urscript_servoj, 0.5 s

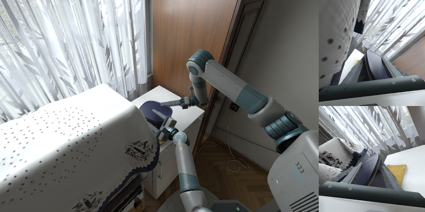R joints 119 33 135 120 129 102 -118, 543 -598 1046, 99 2 -16, -11 -67 -74, 73. L joints 64 -21 -84 70 -3 -36 -65, 616 -487 1047, 57 -80 -18, -46 -49 74, 73. Torso joints 734. Camera 603 170 1731, -4 -74 -67, -100 3 2
servoj([2.0799, 0.5816, 2.3584, 2.0864, 2.2581, 1.7840, -2.0576]) # right
rq_move(109) # right
servoj([1.1183, -0.3604, -1.4607, 1.2150, -0.0453, -0.6336, -1.1399]) # left
rq_move(110) # left
set_torso([0.734])

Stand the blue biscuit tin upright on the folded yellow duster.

servoj([2.0430, 0.6032, 2.4015, 2.0529, 2.2447, 1.7998, -2.0579]) # right
rq_move(112) # right
servoj([1.0841, -0.3673, -1.4577, 1.1937, -0.0781, -0.5760, -1.1232]) # left
rq_move(113) # left
